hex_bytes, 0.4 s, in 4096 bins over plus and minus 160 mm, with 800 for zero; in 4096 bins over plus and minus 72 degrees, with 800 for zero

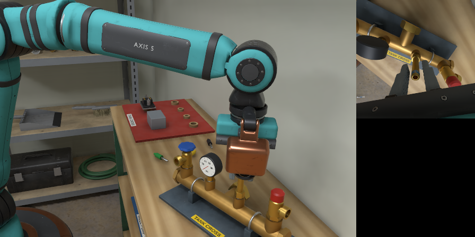R 130 348 541, -1 100 0, 98 1 -18, 26. Camera 494, 0 39 92, 100 0 0

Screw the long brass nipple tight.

8027FE804803800305C3F
